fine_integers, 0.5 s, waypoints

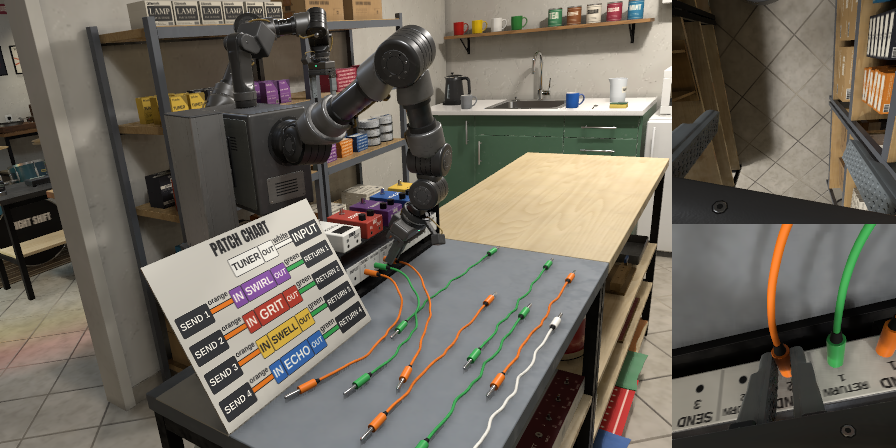R 157 -466 64, -15 48 -86, -96 -28 1, 13. L 528 283 405, 0 0 -100, 0 100 0, 110. Base. Camera -679 -1401 576, 55 77 -31, 79 -60 -9
15678,-46563,6378,-22139,16571,6055,1288,52841,28298,40465,2,-31406,-34,11000,0,0,0

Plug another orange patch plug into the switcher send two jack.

15745,-46735,6429,-21962,16441,6308,4,52797,28513,40439,0,-31414,1,11000,-5,3,-1
